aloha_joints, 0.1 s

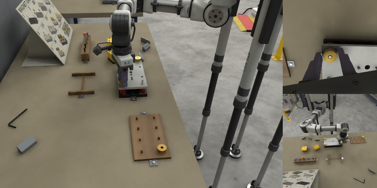R joints 27 91 -84 110 -87 95 -112, 655 221 68, 0 0 -100, 25 -97 0, 35. Torso joints 618. Base. Camera 688 1062 608, -10 -81 -58, -99 11 2
[0.466, 1.588, -1.472, 1.912, -1.517, 1.658, -1.948, 0.32, 0.618, 0.000, 0.000, 0.000]

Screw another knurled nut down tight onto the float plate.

[0.466, 1.588, -1.472, 1.912, -1.517, 1.658, -1.945, 0.00, 0.618, 0.000, 0.000, 0.000]
